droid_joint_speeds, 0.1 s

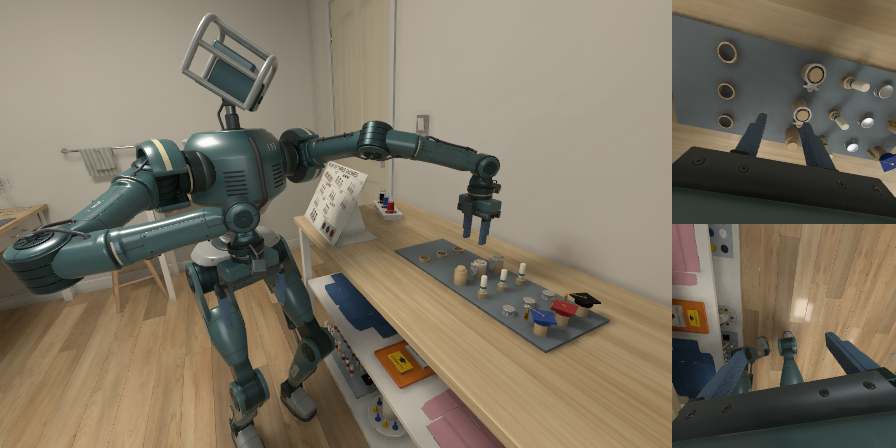R joints 70 48 -74 121 -101 97 -110, 379 -173 108, 0 0 -100, 0 -100 0, 110. L joints 102 -1 120 57 -118 -74 21, 558 444 123, -1 -1 -100, 94 -34 -1, 47. Torso joints 359. Base. Camera 893 -400 484, -70 63 -34, 68 73 -5

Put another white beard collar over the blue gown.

[0.00, 0.01, 0.00, 0.00, 0.00, 0.00, 0.00, 0.00, -0.33, 0.11, -0.01, -0.59, 0.08, -0.02, 0.38, 0.57, 0.000, 0.000, 0.000, 0.00]
